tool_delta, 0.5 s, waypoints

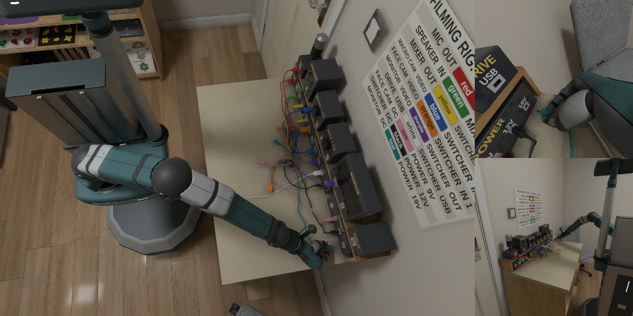R 335 963 67, 74 57 36, 25 27 -93, 0, tips 15 35 124, 17 56 126, 7 45 63. Base. Camera 996, 3 92 38, 100 -4 0

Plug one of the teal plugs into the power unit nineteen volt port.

R510503512500500501499t503512496i501488495m500500499 B500500500
